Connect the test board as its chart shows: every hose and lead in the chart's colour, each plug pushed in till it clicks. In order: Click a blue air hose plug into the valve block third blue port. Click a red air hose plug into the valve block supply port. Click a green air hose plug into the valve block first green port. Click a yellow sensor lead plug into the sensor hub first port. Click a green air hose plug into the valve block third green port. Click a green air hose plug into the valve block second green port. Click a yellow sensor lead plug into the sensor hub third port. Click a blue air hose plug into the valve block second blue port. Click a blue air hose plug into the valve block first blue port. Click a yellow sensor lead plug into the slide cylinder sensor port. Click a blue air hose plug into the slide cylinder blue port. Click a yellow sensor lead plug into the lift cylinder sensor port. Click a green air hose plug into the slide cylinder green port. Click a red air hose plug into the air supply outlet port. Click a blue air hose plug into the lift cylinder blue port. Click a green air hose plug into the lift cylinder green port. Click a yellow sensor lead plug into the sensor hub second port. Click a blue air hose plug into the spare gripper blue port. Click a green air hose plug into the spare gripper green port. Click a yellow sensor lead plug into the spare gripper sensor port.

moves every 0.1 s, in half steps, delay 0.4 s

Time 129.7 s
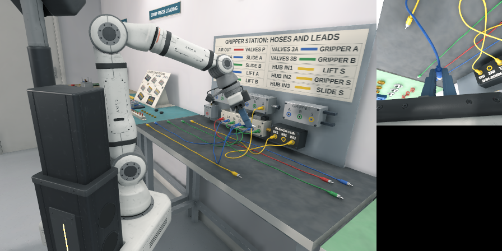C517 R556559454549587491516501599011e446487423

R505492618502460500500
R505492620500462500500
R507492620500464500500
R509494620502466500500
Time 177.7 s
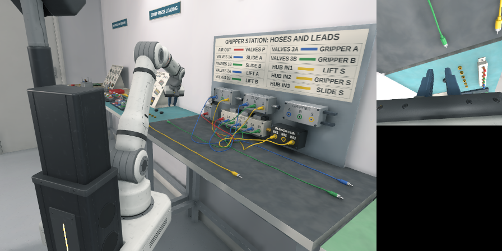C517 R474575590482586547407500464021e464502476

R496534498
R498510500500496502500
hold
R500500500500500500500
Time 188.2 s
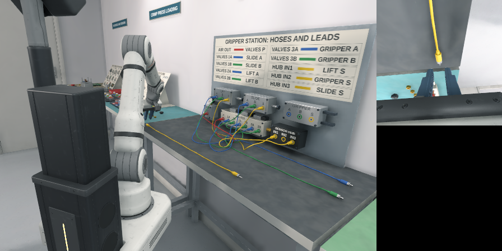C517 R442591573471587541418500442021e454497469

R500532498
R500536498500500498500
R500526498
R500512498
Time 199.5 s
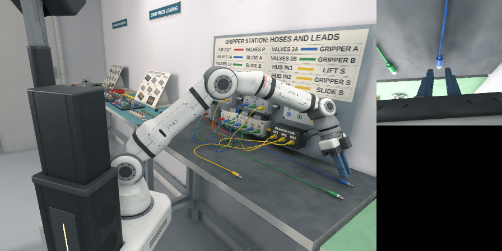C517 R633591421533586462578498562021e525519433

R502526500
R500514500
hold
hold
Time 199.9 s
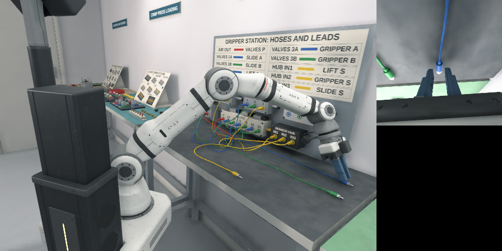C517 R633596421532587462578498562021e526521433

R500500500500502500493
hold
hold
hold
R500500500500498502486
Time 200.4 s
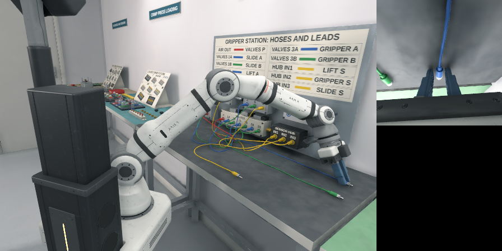C517 R633598421533587462578498562021e526521433

hold
R500500500500500500500
hold
hold
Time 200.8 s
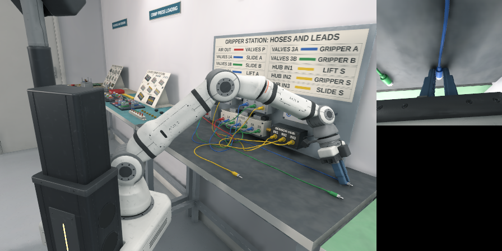C517 R633598421532587462579498562012e527522433

hold
R496478498500498500500
R492454498500492500500
R476432499500482500500
R458426500500470500500
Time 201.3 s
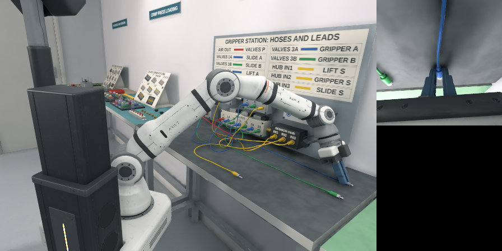C517 R633598421532587462578498562011e527522433

R440432501500464500500
R432444505500464500500
R435456519500464502500
R439460531500464502500
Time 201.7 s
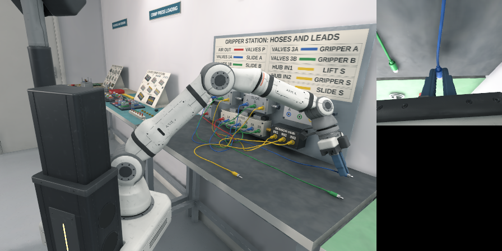C517 R628586421537587466570498572011e518513432

R444462538500464500500
R446462540500462500500
R450464544500462502500
R454466546500464502500
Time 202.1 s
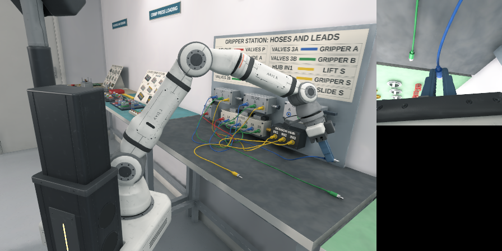C517 R615576424544587477548499588011e501500430

R456468550500464502500
R456466552500462500500
R458466552500462500500
R458468554500464500500
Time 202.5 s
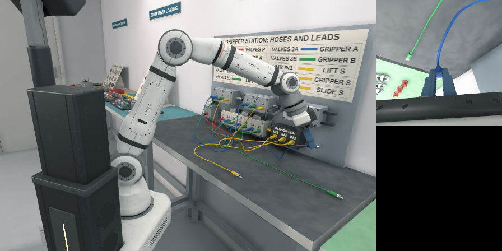C517 R604569433549587489523499597011e487494429

R462468558502464502500
R465468564500462502500
R471470567500462500500
R477474575500462500500
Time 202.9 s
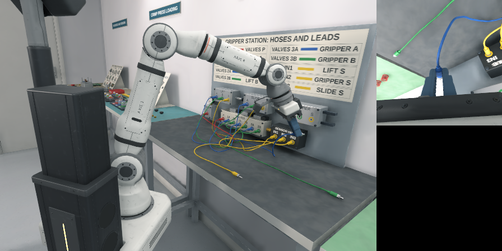C517 R595562444550586502496500600011e477490429

R495478580502464500500
R516486585502464500500
R534500583500466500500
R545510576500468500500
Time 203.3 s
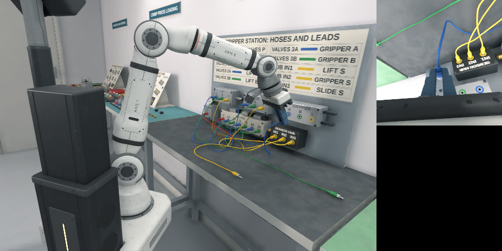C517 R588555458547587516469500595011e472489430

R544514556500480500500
R536514536
R519506517
R508502506
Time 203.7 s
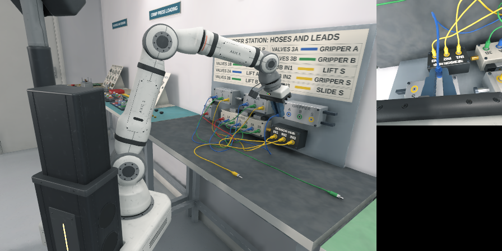C517 R594555476542587527446500584011e482492434

hold
hold
R506498504
R510496506
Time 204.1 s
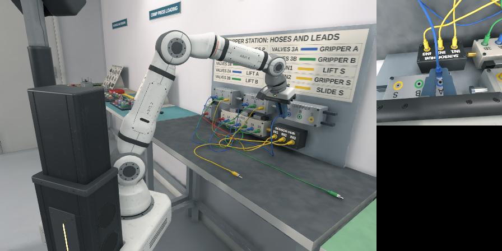C517 R599556481541587528444500583011e488494437

R512498507
R510500508
R508500506
R508500506
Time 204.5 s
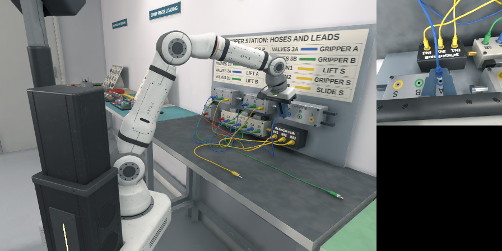C517 R600556481541587528444500583011e489495437

R512500507502500498500
R516500509
R519500511
R523500513
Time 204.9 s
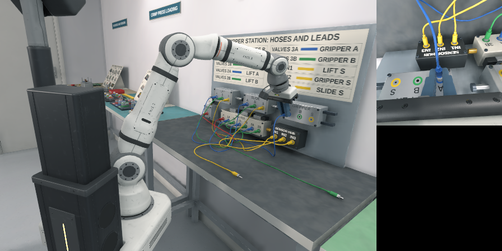C517 R602556482540587528444500583011e491496438

R521500513
R514500507
R508500504502500496500
R500500500
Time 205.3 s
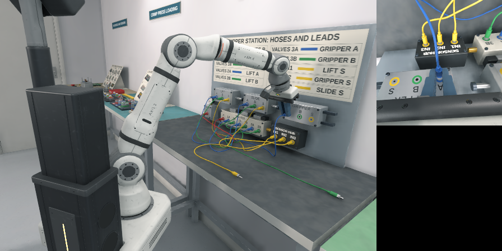C517 R603556483540587528443499582011e493497439

R500500498
hold
hold
hold
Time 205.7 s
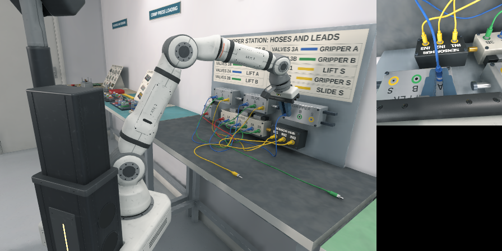C517 R603556483540587528443500582011e493497439

R500500498500500500510
R500498498500500500505
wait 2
R500500500500500500505
hold
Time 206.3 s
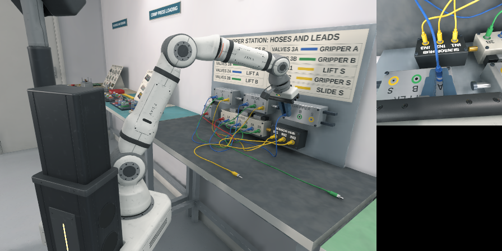C517 R603556483541587529443499582015e492497438

hold
hold
R496498498
R483488489500502500500
R469478473500506500500
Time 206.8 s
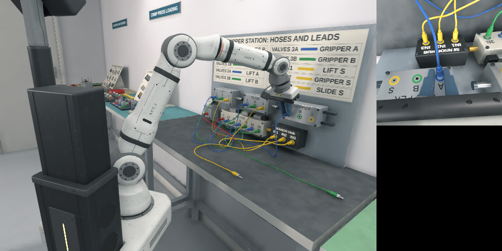C517 R603556483541587529443499582021e492496438

R454472450500516500500
R445478430500528500500
R448488418500536500500
R458500416500538500500
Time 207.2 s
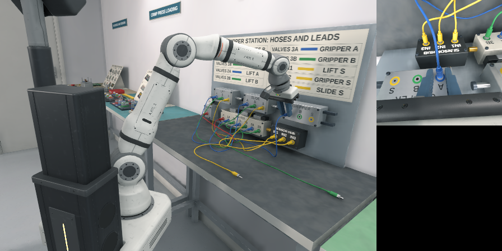C517 R601555482541587528444500583022e488495437

R480512417498538502500
R498514418498538502500
R517516421498538500500
R525516423500538500500
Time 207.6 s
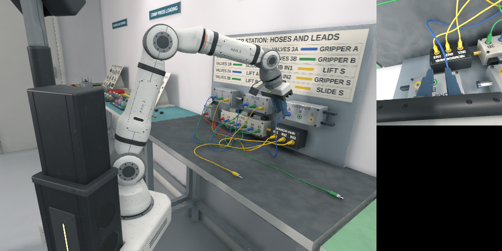C517 R590551467547586520462499593022e474490431

R531518429500538500500
R535518432498538500500
R537518434498538500500
R539516436500538500500
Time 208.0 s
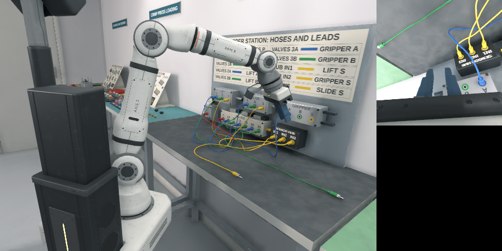C517 R591554450550586506489499599022e473489429

R539518436500538500500
R539520436498538500500
R537524436498538500500
R535528436500538500500
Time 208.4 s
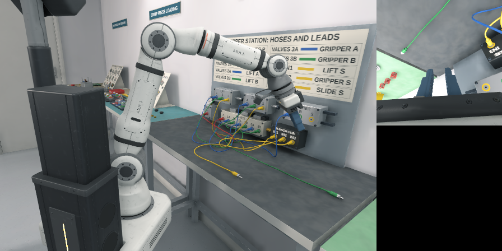C517 R598558436549587492517499599022e481491429

R533534437500538500500
R529540437498538500500
R522552443498536500500
R514564447500536500500
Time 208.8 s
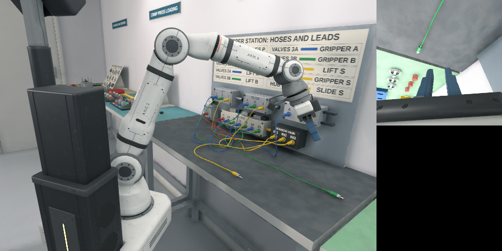C517 R607562422545587479543500590022e492495428

R508578456500536498500
R505586466498536500500
R499578478498530500500
R499562488500520500500
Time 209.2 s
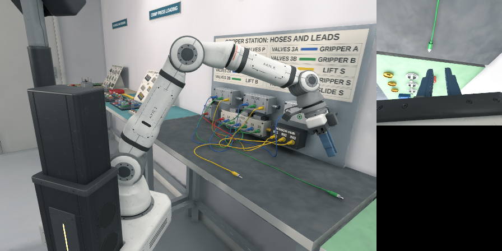C517 R612572409537587467566500575022e502501426

R498534496500510500500
R500512500
hold
hold
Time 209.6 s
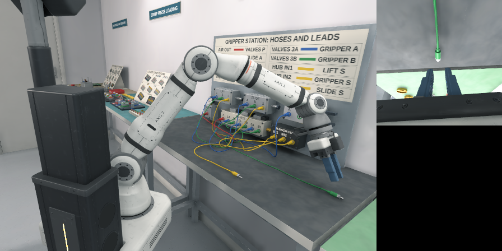C517 R613589403528587459582500557022e511506426

R500516500
R502530500
R502534500
R502526500500500498500
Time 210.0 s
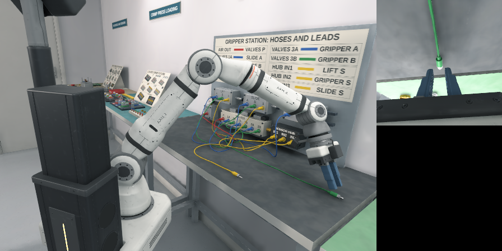C517 R613592403527587459584500555022e512507426

R500514500
R500506500
hold
R500502500500500500479
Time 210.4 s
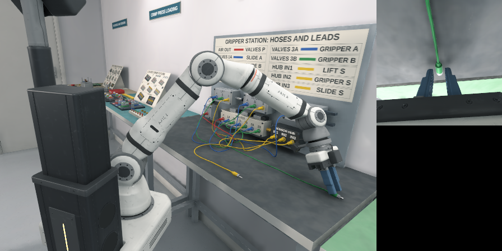C517 R613597403527587459583500555022e514509426

hold
hold
hold
hold
hold
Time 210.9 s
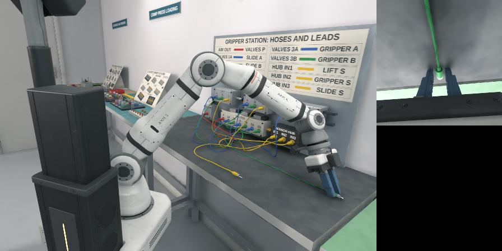C517 R613598403528587458583500555017e514509426

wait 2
R498478504500496500500
R495454512500490500500
R487434527500478500500
R482432537500468500500
R478438545500462500500
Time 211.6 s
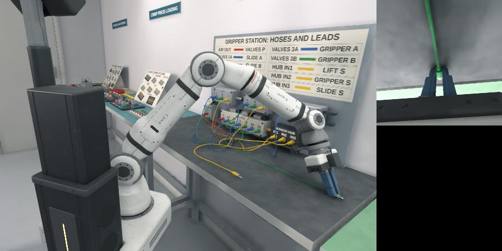C517 R613598403528587458583500555011e513508426

R476444547500462500500
R476452547502462502500
R476456547502462502500
R476458547500462500500
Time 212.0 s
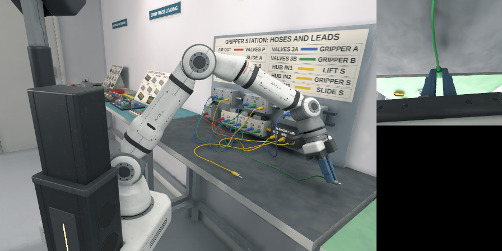C517 R610585409535586464572500569011e502501427

R476462549500462500500
R476464547500462500500
R476464547500462500500
R476464547500460500500
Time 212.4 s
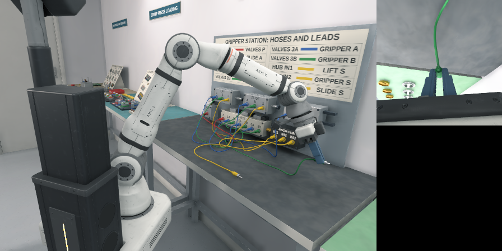C517 R605575419543587475550500587011e491495428

R478464549502460500500
R480466551502462500500
R480466553500462500500
R482468555500462500500
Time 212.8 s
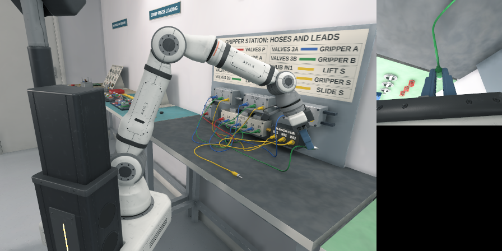C517 R600567429549586488524500597011e482492428

R484468555500462502500
R489470561500462502500
R495474564502460500500
R509482568502460500500
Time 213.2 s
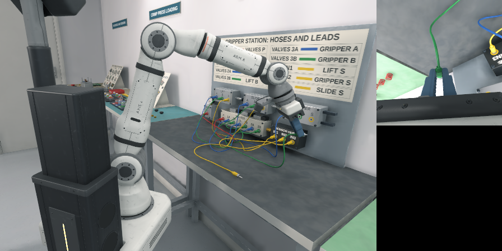C517 R595560440551586502496500600011e476490428

R521490571500462500500
R535502573500462500500
R545508568502466500500
R546514552502478500500
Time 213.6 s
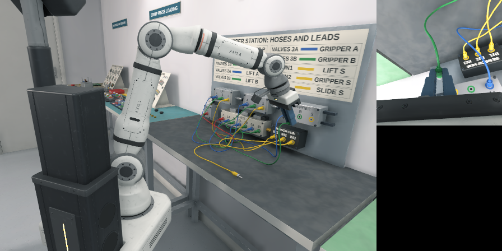C517 R594554453547586516468500595011e477490429

R538514534
R521508517500498498500
hold
hold
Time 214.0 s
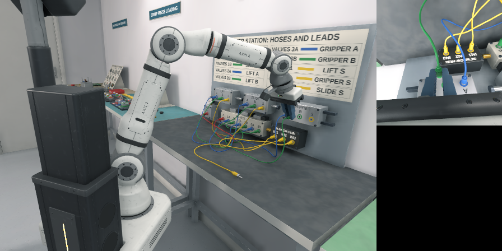C517 R601555467541587528445500583011e489495433

hold
hold
R506498506
R512496509
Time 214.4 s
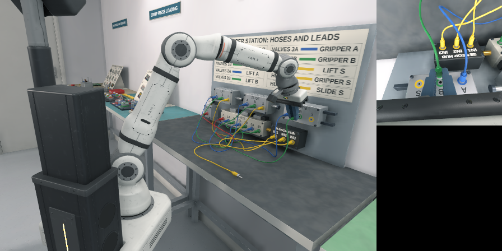C517 R605556470541586529443500582011e492496434

R514498509
R510498508
R508500506
R508500506
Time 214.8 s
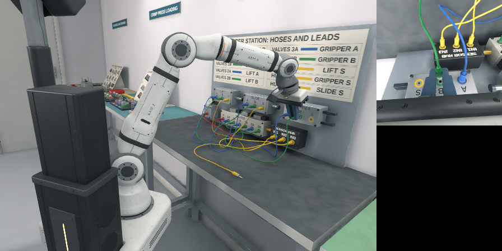C517 R606556471541587528443500582011e493496435

R510498508
R515500511
R519500513
R521500515
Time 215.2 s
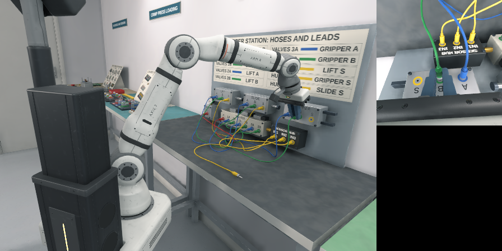C517 R608556473541587528443500582011e495497435

hold
hold
R504500504
R498500500
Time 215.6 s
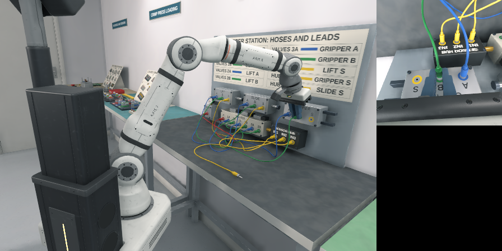C517 R610556474540587528443500582011e498499436

hold
hold
R498498500500500502510
hold
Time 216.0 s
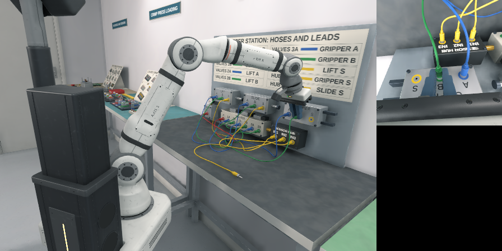C517 R610556474541587528443500582011e497498436

hold
R500500500
hold
R498498498
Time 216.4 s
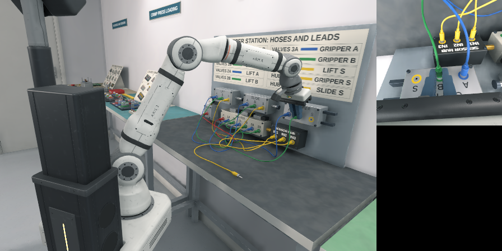C517 R610556474541587528444500583015e497498436

R483488489
R467478477500504500500
R446472462500516498500
R432476453500528500500
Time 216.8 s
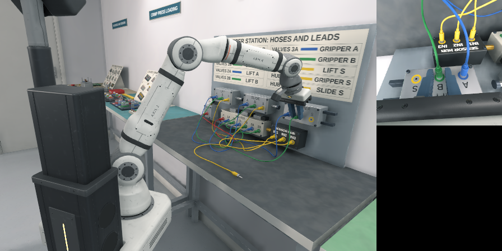C517 R610556474541587528443500582021e497498436

R426486449500534500500
R430500451500536500500
R432508457500538500500
R434510459498538502500
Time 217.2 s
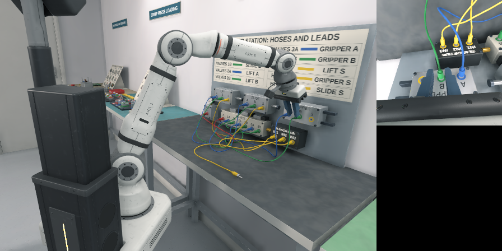C517 R599551467544586524453500588021e484493433

R438512461498538502500
R440514461500536502500
R440514463500536500500
R440514463498536500500
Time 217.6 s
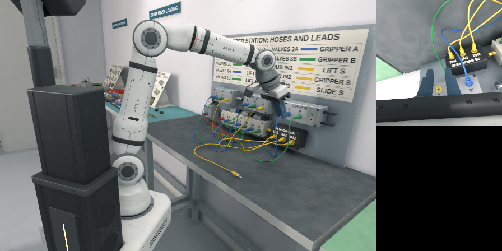C517 R585553457549586511478500598021e468488429

R440516465498538502500
R442516464500538502500
R442518464500538500500
R442520464500536500500
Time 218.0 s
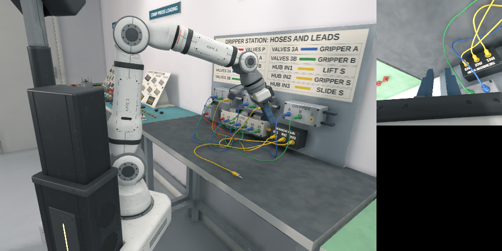C517 R572556449550586498504500600021e456487427

R443524466500536502500
R443528466500538502500
R445536468498538500500
R449544470498536500500
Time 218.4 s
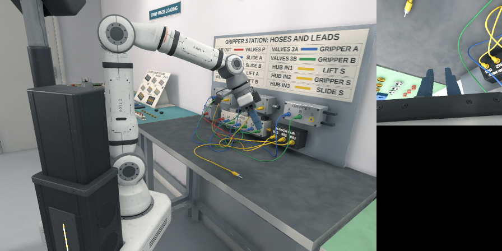C517 R560560441548586485531500595021e447487424

R459558476500536502500
R469570483500538502500
R480580489500538500500
R484584493500536500500
